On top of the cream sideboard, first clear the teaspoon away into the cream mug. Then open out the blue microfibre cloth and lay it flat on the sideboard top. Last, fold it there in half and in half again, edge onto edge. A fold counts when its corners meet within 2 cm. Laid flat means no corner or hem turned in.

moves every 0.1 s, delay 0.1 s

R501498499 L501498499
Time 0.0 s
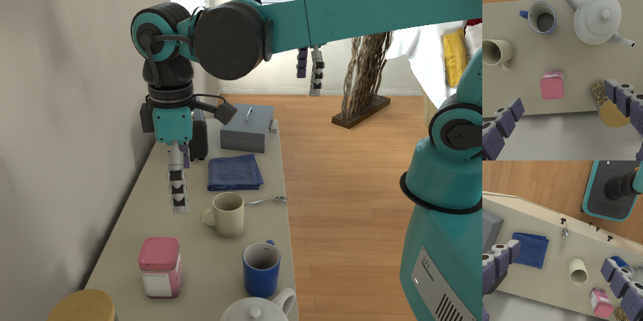C533 R541583462500600500510500400116e623494398 L475593370500600500510500400116e574509335

R501501499 L501501499
R501508499e499509501 L501508499e498510500
R501517499e499518501 L502517499e499519500
R502526499e499525501 L502526499e499527500
R501528499e498526501 L501528499e498528500
R502527499e498525501 L501528499e498527501
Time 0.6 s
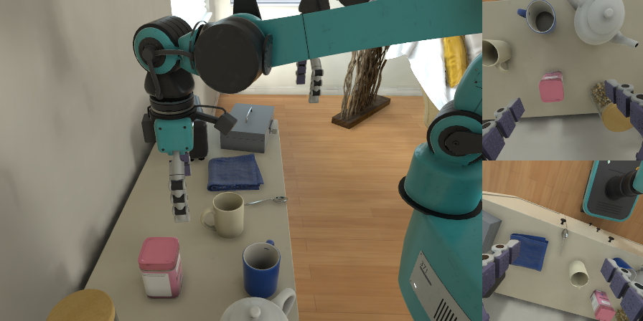C533 R541588462500600500510500400116e623499398 L475598370500600500510500400116e573514335

R501524499e499525501 L501524499e498526500
R501521499e500525500 L501521499e499526500
R501515499e501524499 L502515499e500524500
hold
hold
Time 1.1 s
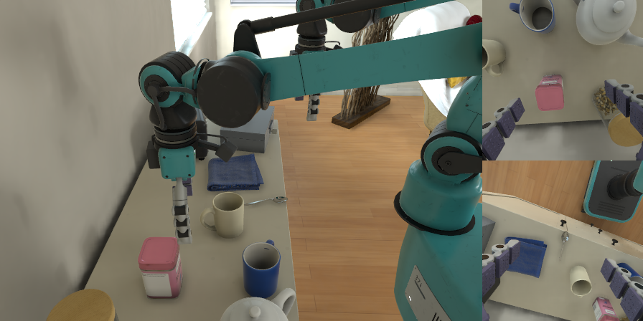C533 R541600462500600500510500400116e623510398 L475609370500600500510500400116e573525335

hold
hold
hold
hold
R492516496501500497486
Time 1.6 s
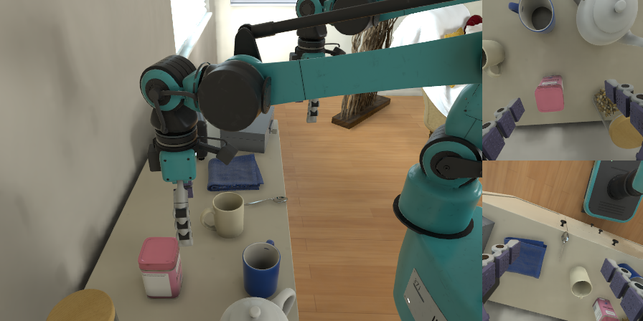C533 R541600462500600500510500400116e623512398 L475610370500600500510500400116e574526335

R482534493501500494472 L501498499
R473547490501499491500
R471550490501499491473
R471549490501499491500
R473549490501500491483
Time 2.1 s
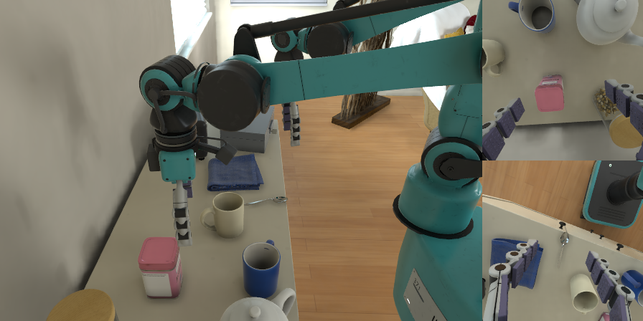C533 R532617459511599501511500401073e610511408 L474610370500600500510500400116e574526335

R473548490501500491500
R472549490501500491483
R471549490501499491500
R472549490501499491483
R472548490501499491500
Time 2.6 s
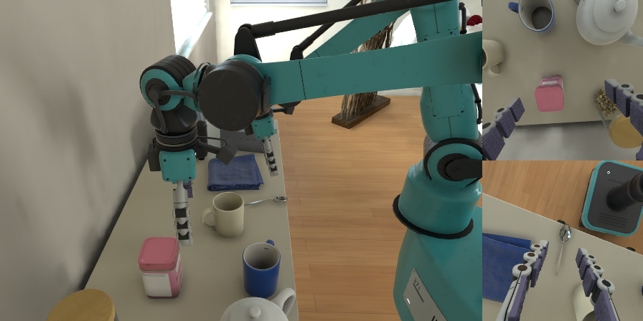C533 R519639455525597503511500401042e582517420 L475610370500600500510500400116e574526335

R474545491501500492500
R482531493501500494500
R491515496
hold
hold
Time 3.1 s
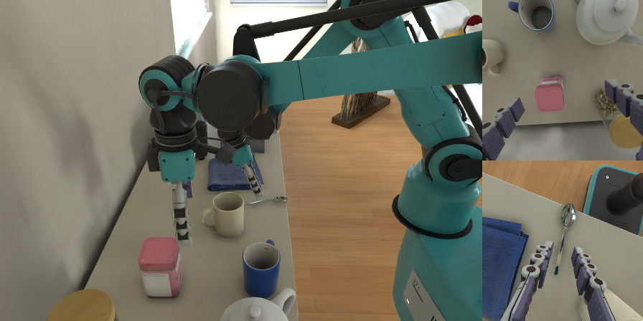C533 R510654453535594504512500401031e561529425 L474610370500600500510500400116e574526335

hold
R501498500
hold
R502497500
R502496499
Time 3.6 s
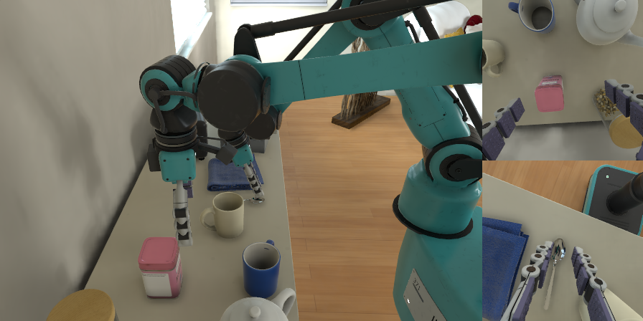C533 R511654453534594504512500401031e561529425 L475610370500600500510500400116e574526335

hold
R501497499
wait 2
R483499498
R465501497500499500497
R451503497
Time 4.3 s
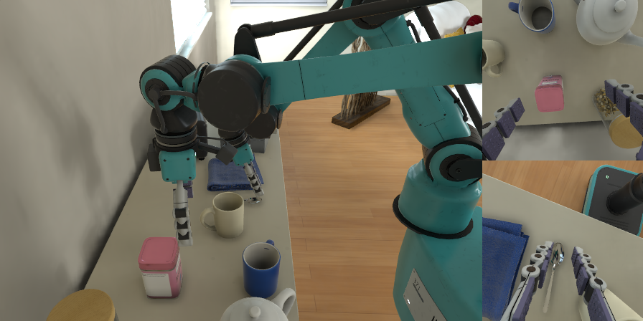C533 R510654453534594504512500401031e561529425 L475610370500600500510500400116e574526335

R451507497
R465515497500500501500
R481524498
R494527499
R499524499500500501484
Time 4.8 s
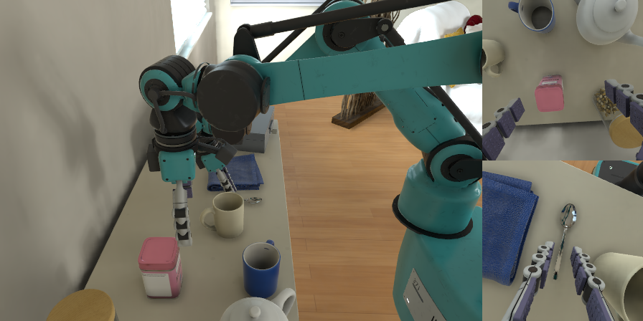C533 R492659452534594504512500401028e549540426 L475610370500600500510500400116e574526335

R501515499
R501507499500500500471
R502505500
hold
hold
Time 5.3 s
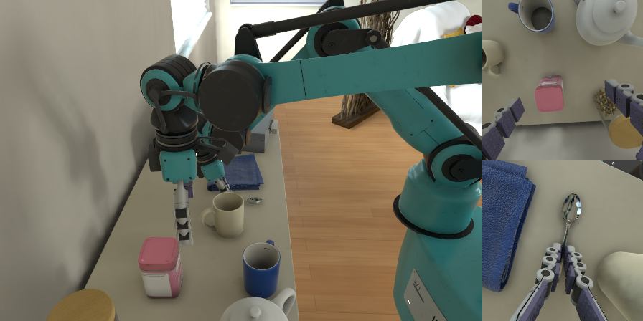C533 R492665452534594504512500401006e546543426 L475610370500600500510500400116e574526335

R501490500
R501476500500499501500
R502461498498497503500
R503451494496495505500
R503445489492490510500
R501441485489486514500
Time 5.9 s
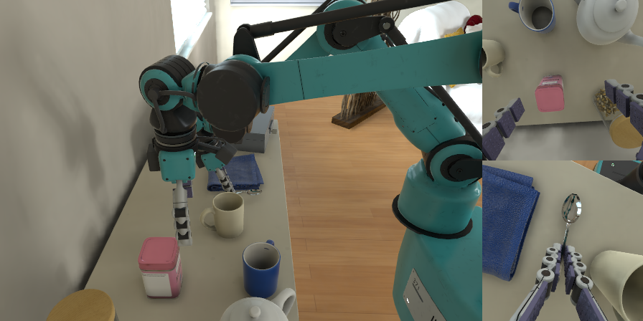C533 R492655451531595503515498401006e552536425 L475610370500600500510500400116e574526335

R501439482486482517500
R502439480485481518500
R501447477485481519500
R500457475485481519500
R499471476484481519500
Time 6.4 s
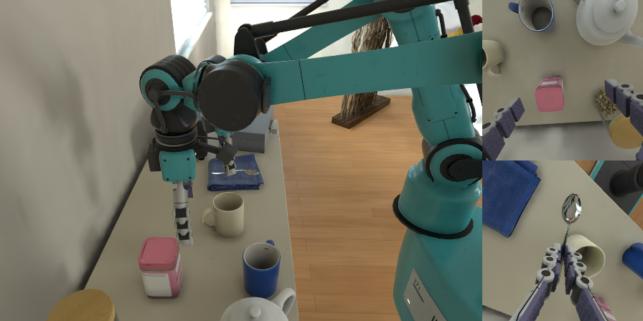C533 R492630444509599490541487410006e574520420 L475610370500600500510500400116e574526335

R499480479484480518500
R499487480484481518500
R499490480485481519500
R500491478485481519500
R500492477485481519500
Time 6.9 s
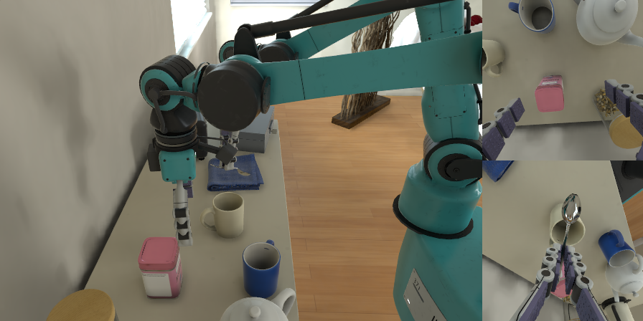C533 R491622435488593466569484430006e585516419 L475610370500600500510500400116e574526335

R500492477485481518500
R499493477484480518500
R499493477484480518500
R500493478485481517500
R501494484490487512500
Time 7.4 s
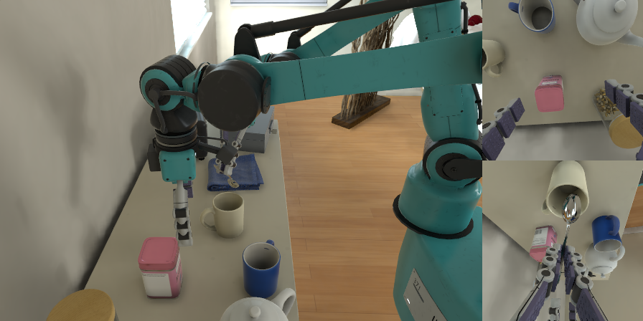C533 R490619425477577441590494456006e584517422 L475610370500600500510500400116e574526335

R501496492
hold
hold
hold
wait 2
R501498498
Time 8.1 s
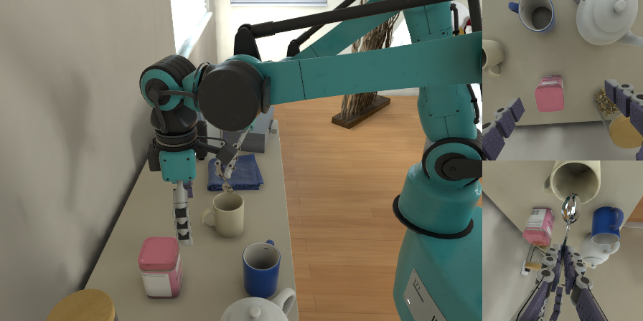C533 R490618421476569432594500467006e581518424 L475610370500600500510500400116e574526335

hold
hold
R502499499
hold
hold
R502517501
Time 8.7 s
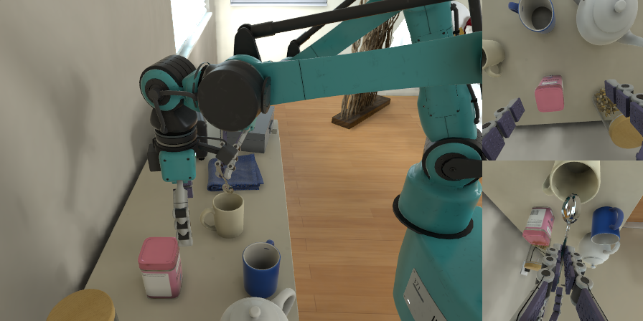C533 R490618421476569432594500467006e581518424 L475610370500600500510500400116e574526335

R502536503
R502551505
R502552506
R503542504
R503530502
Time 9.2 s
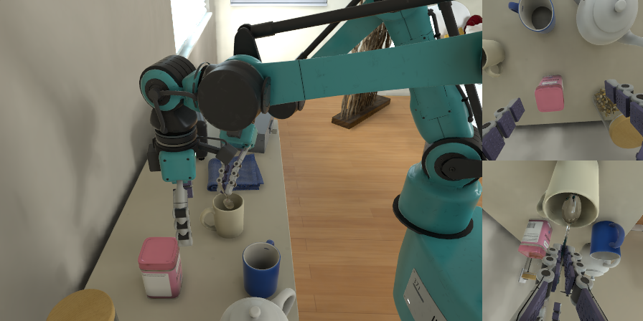C533 R490633422476569432594500467006e572524429 L475610370500600500510500400116e574526335

R503521501
R502518501501500500512
R502512501
hold
hold
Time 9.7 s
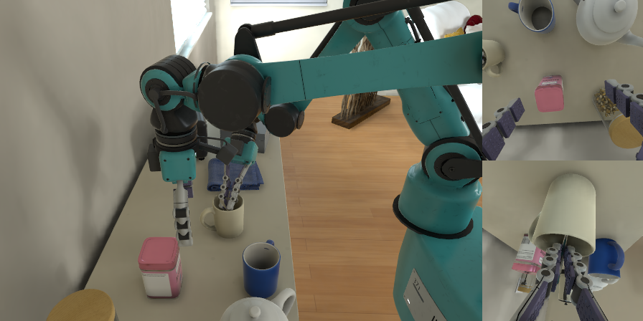C533 R491645423476569432594500467011e565529434 L475610370500600500510500400116e574526335

R501496500
R503487505
R504477511
R506470515
R507468516
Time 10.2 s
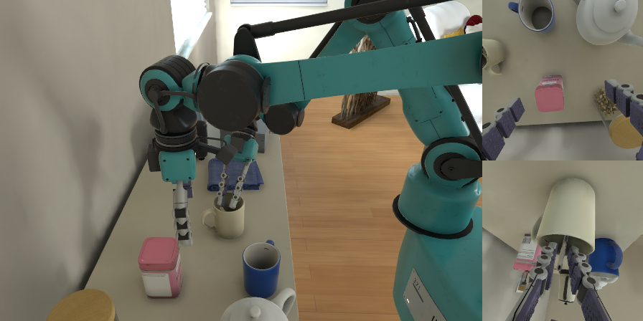C533 R491642425476570432594500467018e567528433 L475610370500600500510500400116e574526335

R507467515
R506469514
R505478509
R503488504
hold
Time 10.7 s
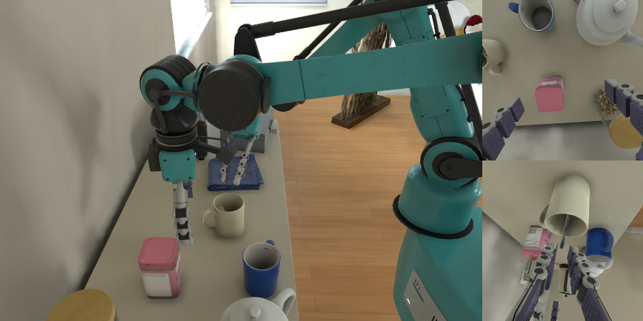C533 R494629432476570432594500467018e575523431 L475610370500600500510500400116e574526335

hold
hold
R498502508503507494500
R494505516507514488500
R491507522509520483500
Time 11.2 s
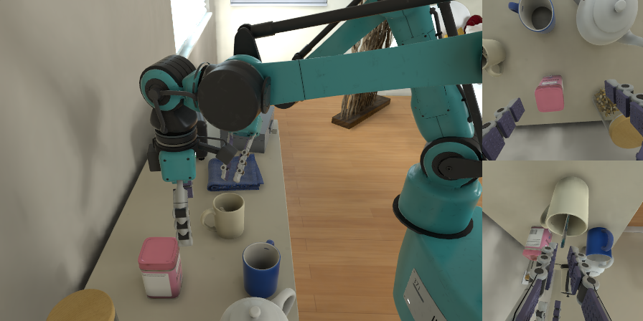C533 R494629433476570433594499465018e576522431 L475610370500600500510500400116e574526335

R491507522510521482500
R492507522511522481500
R493507521511521481500
R493509519511521482500
R494514516511521482500
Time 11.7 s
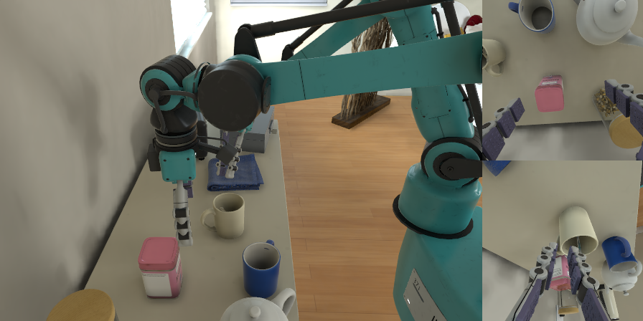C533 R489633444481586453573481435018e575522429 L475610370500600500510500400116e574526335

R495525511511522482500
R496537506511522482500
R498547501511521482500
R499551497510520482500
R501545491509518484500
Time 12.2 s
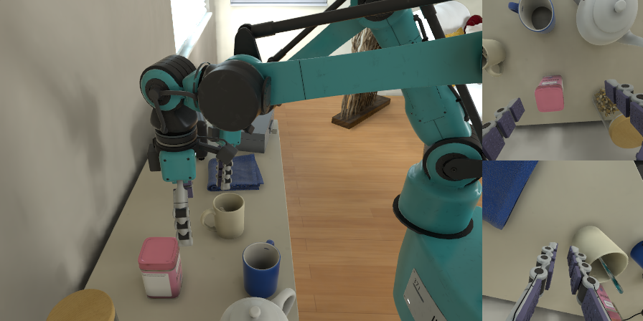C533 R487648448494596472542477412018e567527430 L475610370500600500510500400116e574526335

R502536487508515487500
R505521482505509492500
R506508479
R507500477
R507498477
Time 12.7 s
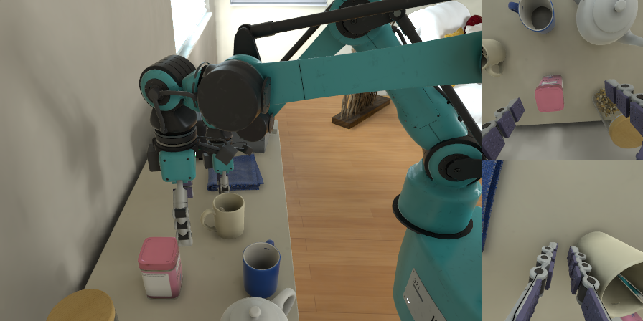C533 R488661441505598480523479405018e557534428 L475610370500600500510500400116e574526335

R507498476
R506498477
R505498484
hold
hold
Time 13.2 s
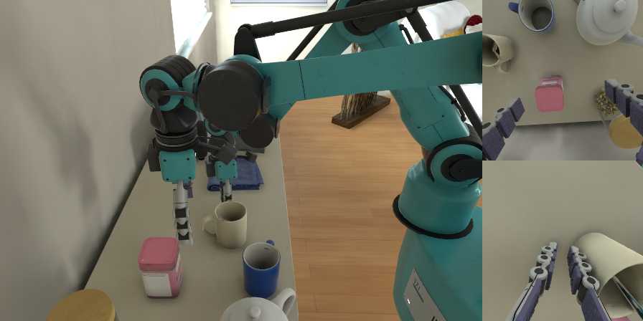C533 R490661432505598480523479405018e558531424 L475610370500600500510500400116e574526335

hold
R497490514 L512503508498510502489
R496483528501499500504 L524507517496519503478
R501481538504495503500 L533509526495526504500
R510486538508490506505 L535509528494528505467
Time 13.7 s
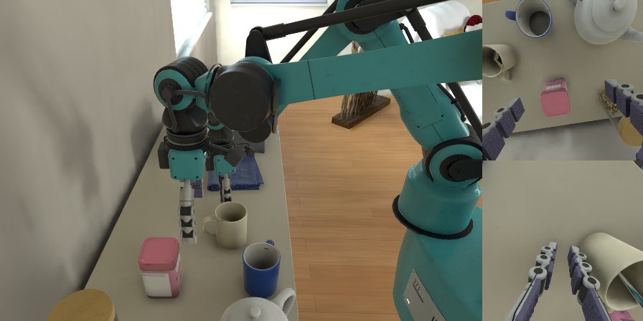C533 R489658438505598480524480405022e559531425 L479612374498600497496497400113e576525336

R518492534513485508500 L534510526494528505500
R524496531516482509503 L534510525495528504489
R527498530517480510500 L534510526495528504500
R529499530518480511500 L534510527495528504489
R529499531518480511500 L534510528494528504500
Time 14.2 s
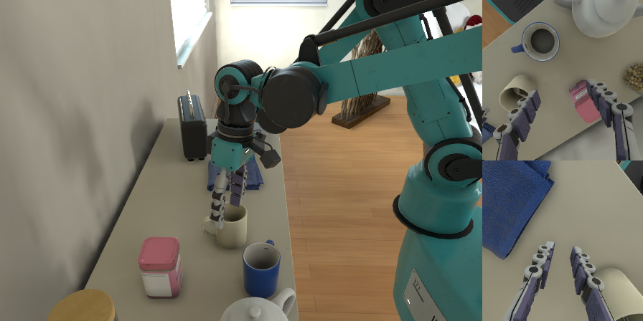C533 R498656453495600500548502412027e567525425 L494617386488599492455487411070e586520338

R529499531518480510505 L534510527494528504488
R528498530517480510500 L533511527494528504500
R526498528516481509500 L533511526495527504489
R518498519512487507500 L534510526495527504500
R510498509 L532509525495526504500
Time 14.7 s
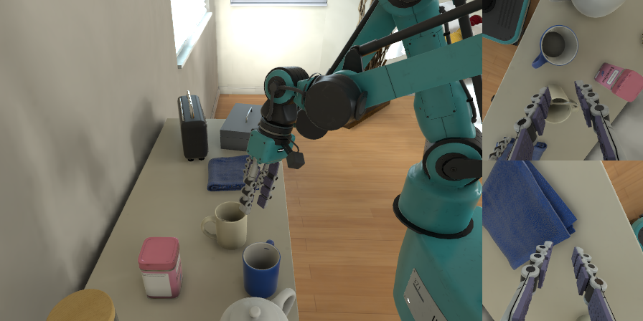C533 R509656465478596519567529432032e576520425 L507622396478597490427477436040e594518341

R503498502 L522506517497519503500
L511503508
R500498499500500499500
L502498499500500499500
L502498499
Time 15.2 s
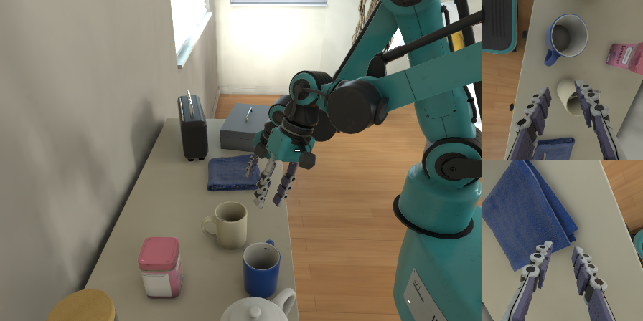C533 R511656468474594523570534437032e577520426 L515625403472596492414471457040e598517342

hold
R501499499
R501505499
R500512500
R500517501
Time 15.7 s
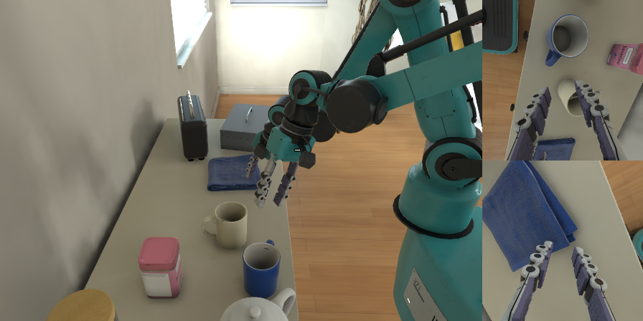C533 R511656468475594523570534437032e577520426 L516625403473596491414472457040e598517342

R500517501500500501484
R498511502
R496503504500500500468
R494497505 L501498499
R494493506
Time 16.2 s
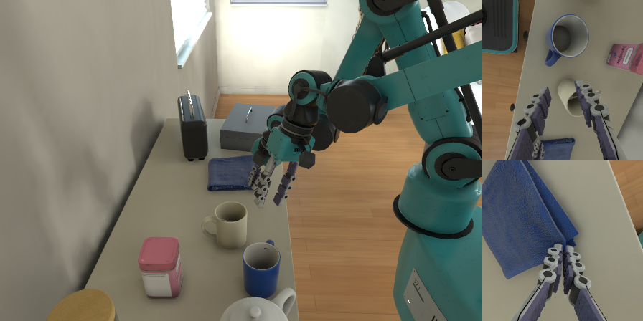C533 R509663469474594523570535437002e571524430 L516625403473596491414472457040e598517342

R493485506
R493479506
R496481504
hold
R500495500
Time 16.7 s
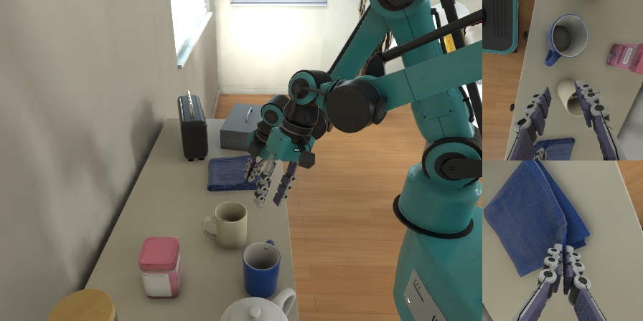C533 R507657472475594523570534437002e574522428 L516625403473596491414472457040e598517342

hold
hold
R492492511493503496500 L500502508500502501500
R484486522486506492500 L499506517500503501497
R477480532480509489500 L498509524499504501497
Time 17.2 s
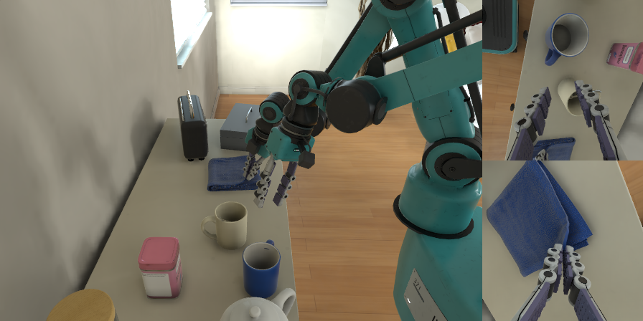C533 R505655474477595520570530435002e575522428 L516625404472596492414472458040e598517342

R476479533479509488500 L498511528499505501500
R476478532479510488500 L500515537499506501500
R476477531479510488500 L503520549499508501497
R476477532479510488500 L504524559499508501500
R477479531480509488500 L505526564498509501497
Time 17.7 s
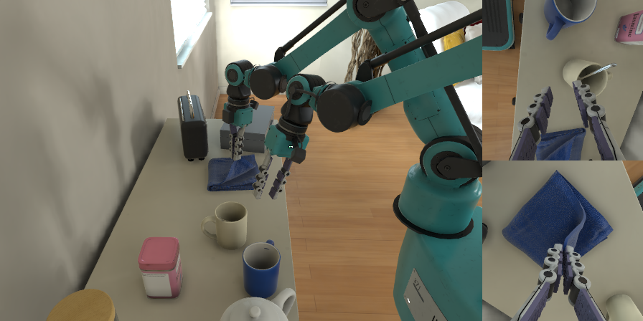C533 R494647488496599490561494421002e569529439 L515632421470595492411469466034e593523352

R485485521486506492500 L505526565498509501500
L505526565499509502500
L506526564499509502500
L506526563500509502500
R501499499 L503526562500508501500
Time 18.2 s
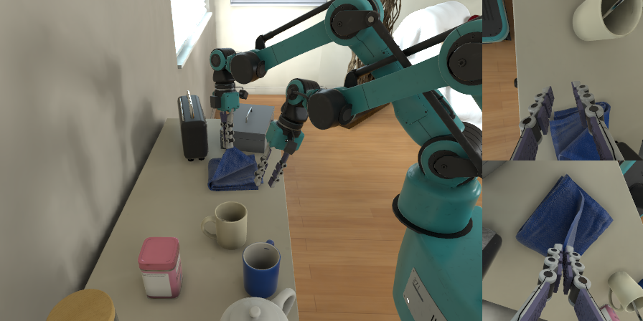C533 R489642495503597474555477420002e562540449 L517645450467594493408467479031e587537372

L500526561500506501500
R500499500 L497524556
L497517541
L498508521
hold
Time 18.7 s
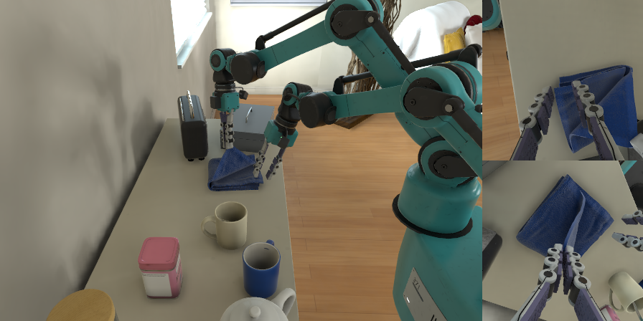C533 R489643496503597474555477420002e562540449 L517656474466594494407466486031e584558388

hold
hold
hold
hold
hold
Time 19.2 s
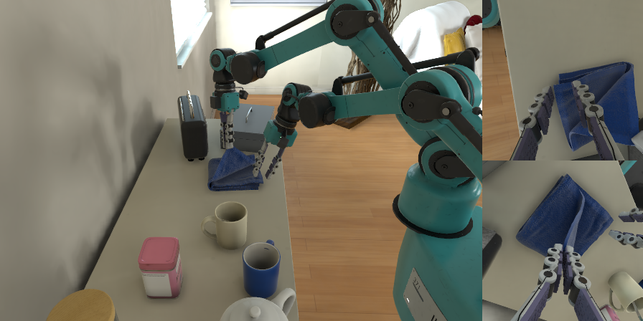C533 R489643495503597474555477420002e562540449 L517656474466594495407466485031e584560389

L502497498
L502496498
hold
hold
hold
L500500502503501500500
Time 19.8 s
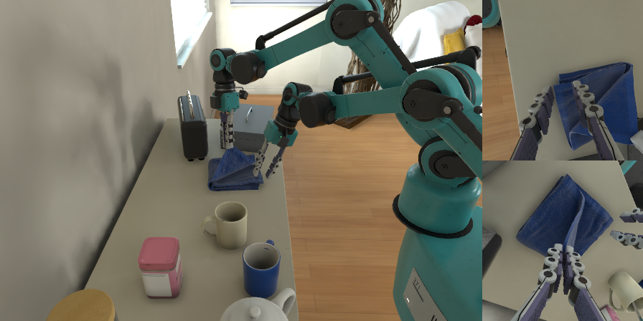C533 R489643495503597474555477420002e562540449 L517655474466594495407466485031e584559389

L499502506506503501500
L498503508509503501500
L499503508509503501500
L500507506507502501500
L500512503
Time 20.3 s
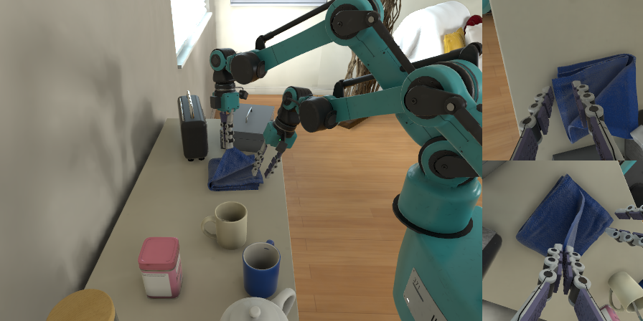C533 R489643495503597474555477420002e562540449 L516657477465594505407466485031e584558387

L500515500
L500515499500500500484
L498509498
L495502498500500500469
L493497498
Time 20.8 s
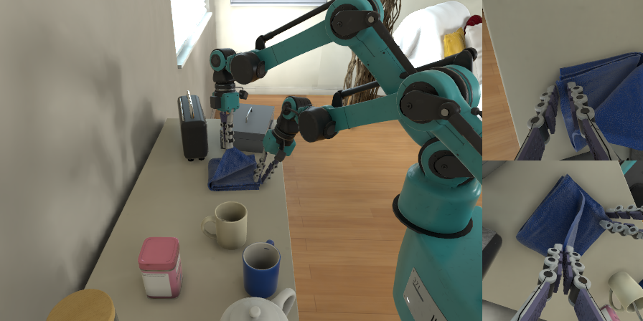C533 R489643495503597474555477420002e562540449 L516663477465593507407466485008e583560388

L492494497
L492488492
L492482487
L495483488
hold
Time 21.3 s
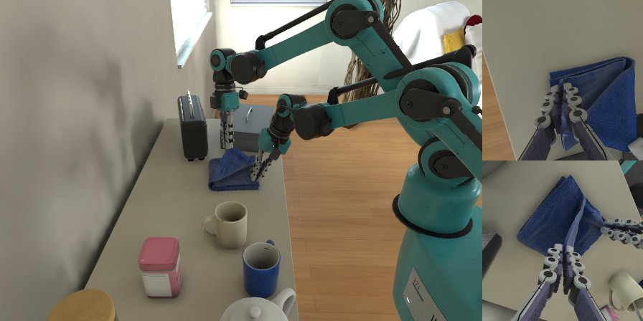C533 R489643495503597474555477420002e562540449 L512660475465593507407466485003e582558387

hold
hold
hold
hold
R499479497500505501500 L497484482502500501500
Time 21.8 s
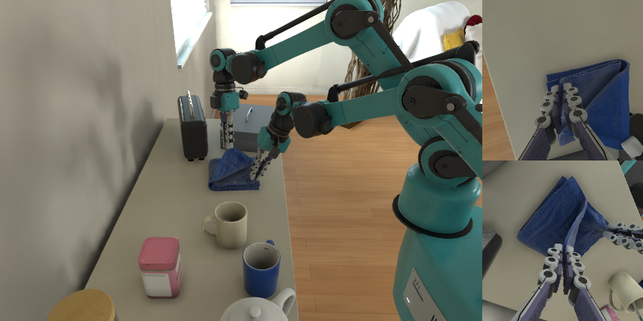C533 R489643495503597474555477420002e562540449 L511658474465593507407466485003e582557385

R497460496501509502500 L492469465503500501500
R496445495502512504500 L488456451504500502500
R495442494502513504500 L488451450504500502500
R493443497502514505500 L486448457503500502500
R491445501502515505500 L484444467503500502500
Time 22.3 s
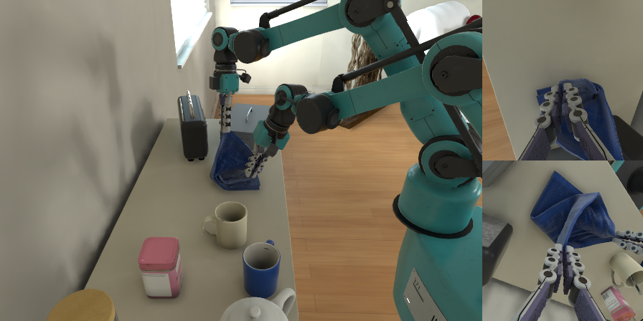C533 R487625494496597476544480412002e567533444 L507644458463592512408465484003e583542374

R489447503502515505500 L482440477
R488448504502515505500 L482436483503499502500
R488449505502515505500 L481435487
R488449506502516506500 L481434489503499502500
R488450506502516506500 L480434490503500502500
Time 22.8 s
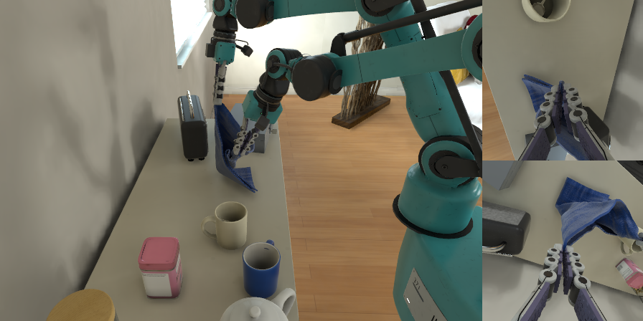C533 R482603496485597481524485404002e573527439 L499618449462591515408465482003e587530361

R487450506502516506500 L481434490503500502500
R487450506502515505500 L481434489503500502500
R487451506502515505500 L480434490503500503500
R485453505502516505500 L478435489503500503500
R481457503503516506500 L475439488503500502500
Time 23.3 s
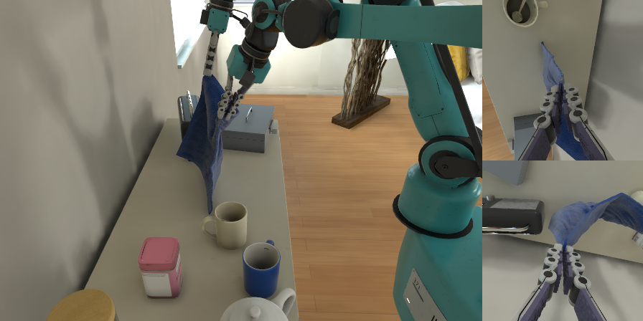C533 R477583499475596488504489401002e575525437 L491592446460590518409464480003e588525354

R472466499503518507500 L467451484503499502500
R462478496503520507500 L459467480504499503500
R454493492503520507500 L452486478504499503500
R449505489503519507500 L450499477504500503500
R448511487503518507500 L450507477503500502500
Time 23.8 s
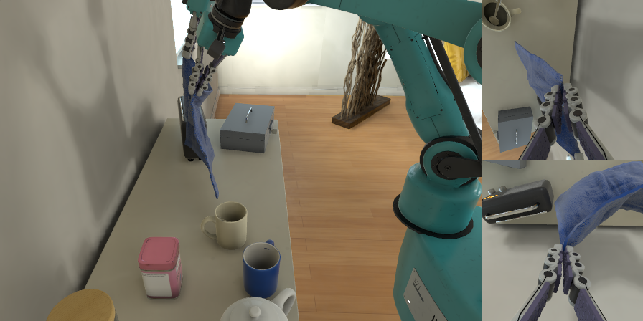C533 R461571499465594501475492403002e571527437 L473574438458588522410462478003e582528353

R449514487503518506500 L451509477503500502500
R450514487503518506500 L451511477503500502500
R452516488503518506500 L452512478503500502500
R459515489502514505500 L460513482502499502500
R469515491501509503500 L469513487
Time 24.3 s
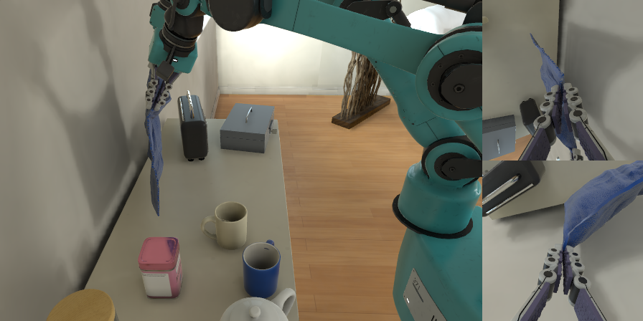C533 R438578494459590516451493413002e560533435 L451579429456586526411462476003e569537353

R477514493501504502500 L477514492501499502500
R482514495501503502500 L482514494501500501500
R488510496 L488510496
R494504497
hold
